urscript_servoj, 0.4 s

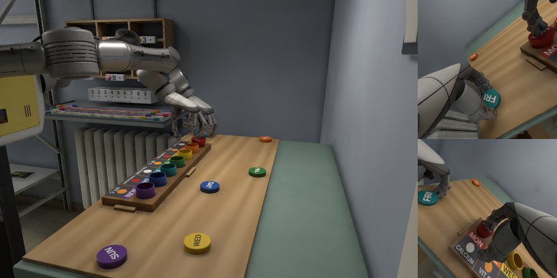R joints 102 1 -78 66 -117 73 -105, 555 301 931, 1 0 -100, 96 28 1, 56, tips 13 15 134, 26 87 135, 7 87 135, -11 43 70. L joints 58 105 -86 126 46 -34 67, 536 492 885, 0 0 -100, -100 -4 0, 42, tips 14 -21 134, 26 -79 136, 7 -78 135, -10 -44 66. Torso joints 643. Base. Camera 948 -630 1208, -31 91 -28, 95 32 0
servoj([1.7848, 0.0148, -1.3553, 1.1500, -2.0458, 1.2790, -1.8364]) # right
rq_move(117) # right
set_thumb([0.013, 0.015, 0.134]) # right
set_index([0.026, 0.087, 0.135]) # right
set_middle([0.007, 0.087, 0.135]) # right
set_ring([-0.011, 0.043, 0.070]) # right
servoj([1.0119, 1.8300, -1.4959, 2.1981, 0.7965, -0.5889, 1.1771]) # left
rq_move(153) # left
set_thumb([0.014, -0.021, 0.134]) # left
set_index([0.026, -0.079, 0.136]) # left
set_middle([0.007, -0.078, 0.135]) # left
set_ring([-0.010, -0.044, 0.066]) # left
set_torso([0.643])
set_base([0.000, 0.000, 0.0000])

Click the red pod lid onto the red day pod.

servoj([1.7608, -0.0054, -1.3750, 1.1215, -2.0530, 1.2587, -1.8439]) # right
rq_move(113) # right
set_thumb([0.013, 0.014, 0.134]) # right
set_index([0.025, 0.088, 0.136]) # right
set_middle([0.007, 0.088, 0.136]) # right
set_ring([-0.011, 0.043, 0.071]) # right
servoj([1.0133, 1.8224, -1.4968, 2.1867, 0.8071, -0.5870, 1.1673]) # left
rq_move(189) # left
set_thumb([0.015, -0.034, 0.132]) # left
set_index([0.025, -0.071, 0.134]) # left
set_middle([0.007, -0.073, 0.134]) # left
set_ring([-0.010, -0.045, 0.061]) # left
set_base([0.000, 0.000, -0.0002])
